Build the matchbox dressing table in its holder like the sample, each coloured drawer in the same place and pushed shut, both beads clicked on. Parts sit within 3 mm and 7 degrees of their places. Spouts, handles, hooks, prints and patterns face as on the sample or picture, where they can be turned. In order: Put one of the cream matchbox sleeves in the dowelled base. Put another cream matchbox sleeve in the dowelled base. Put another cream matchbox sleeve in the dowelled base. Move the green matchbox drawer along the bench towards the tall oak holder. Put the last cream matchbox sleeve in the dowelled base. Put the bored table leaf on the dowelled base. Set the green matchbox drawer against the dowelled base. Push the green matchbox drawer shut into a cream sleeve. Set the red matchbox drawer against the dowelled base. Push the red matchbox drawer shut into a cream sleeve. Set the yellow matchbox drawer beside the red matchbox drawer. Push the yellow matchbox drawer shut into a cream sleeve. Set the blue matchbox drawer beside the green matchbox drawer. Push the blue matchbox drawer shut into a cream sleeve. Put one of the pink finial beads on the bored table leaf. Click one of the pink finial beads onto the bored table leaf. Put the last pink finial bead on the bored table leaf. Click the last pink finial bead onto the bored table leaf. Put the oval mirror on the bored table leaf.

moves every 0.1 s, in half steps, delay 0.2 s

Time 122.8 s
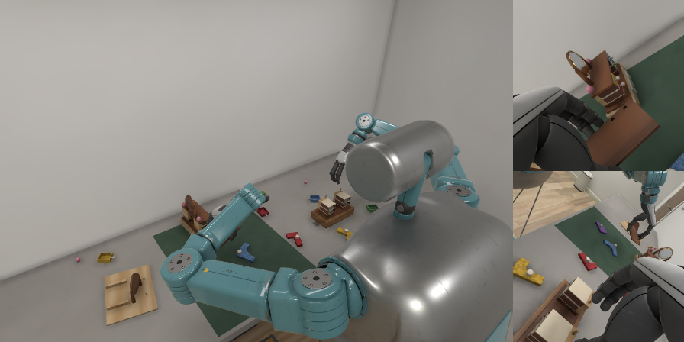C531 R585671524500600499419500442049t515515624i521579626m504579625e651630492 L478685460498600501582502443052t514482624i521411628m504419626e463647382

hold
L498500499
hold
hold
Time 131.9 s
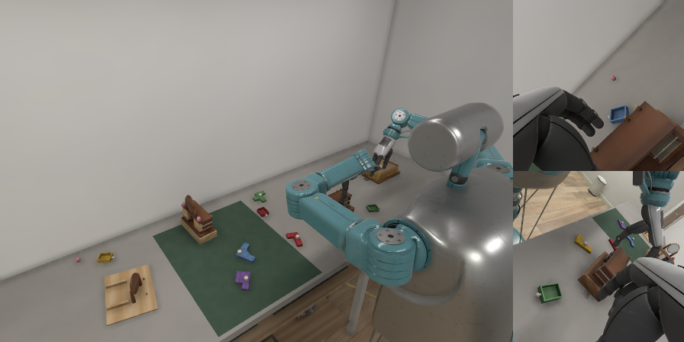C531 R627678545496600504427500432047t515506624i515591625m506543575e697632517 L573680512500600503553502415063t515492624i521414626m504414626e530637441

R492532470508466510500t500505500i500496500m500500499 L431480452500498500500e435492450
R494528474508466510500t500510499i500495500m500500497 L441484459e447492453
R494524477506466512500t500502500m501500500 L454486468
R495522479506464512500t500501500i500495500m501500500 L467490477
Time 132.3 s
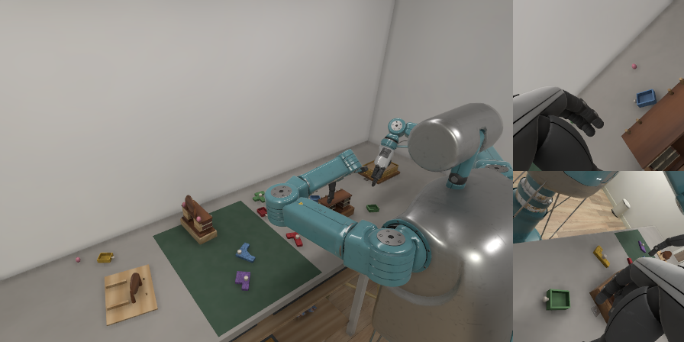C531 R625684540489599508443500418036t515512624i515583625m506544574e697635516 L560676503500600504553503415063t515492624i521414626m504414626e519636433

R495520482506464512500t500497500i500498500m500500501 L484496488
R497518483505464513500
R497520483504466512500t500499500 L500500500
R497518483504466512500
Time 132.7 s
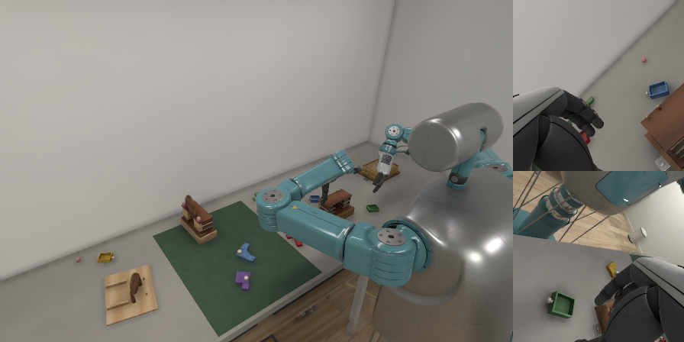C531 R623689535477597508469500405033t515514624i515580625m506543574e696638516 L555675498500600503553502415063t515492624i521414626m504414626e513635427

R496518485504466512500
R498518486501466513500
R496516488499470512500
R498514489500474510500e490502503
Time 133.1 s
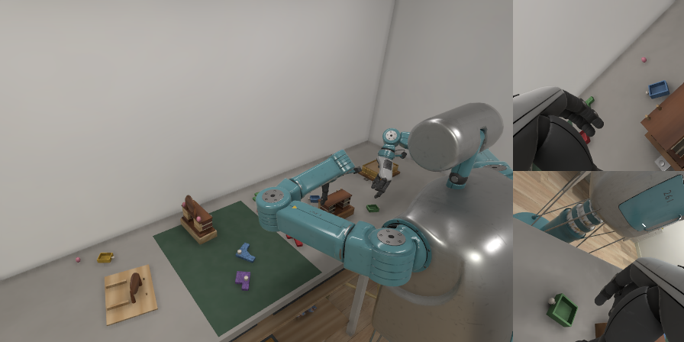C531 R622693531467594503493501400033t515514624i515580625m506543574e694640517 L555675498500600503553502415063t515492624i521414626m504414626e513635427

R497510490500480507500
R497506493501486506500
R500504497
R500502500500498500500
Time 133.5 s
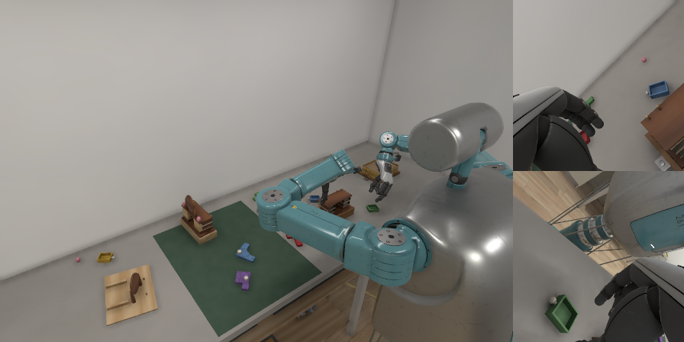C531 R622695529461592497508500400033t515514624i515580625m506543574e693641517 L555675499500600503553502415063t515492624i521414626m504414626e513635427

hold
hold
hold
R509514494
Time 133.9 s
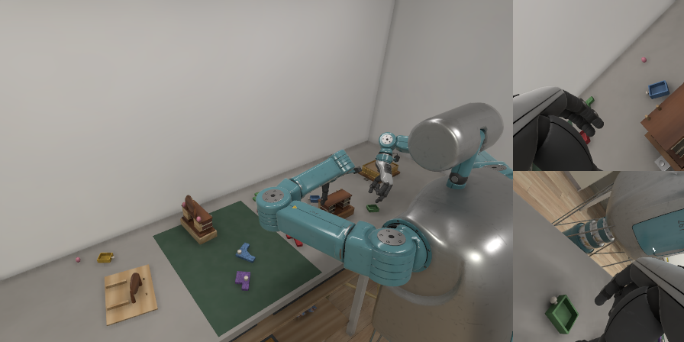C531 R622695529461592497509500400033t515514624i515580625m506543574e692641517 L555675499500600503553502415063t515492624i521414626m504414626e513635427

R515528489
R518536488
R514536490
R508532496
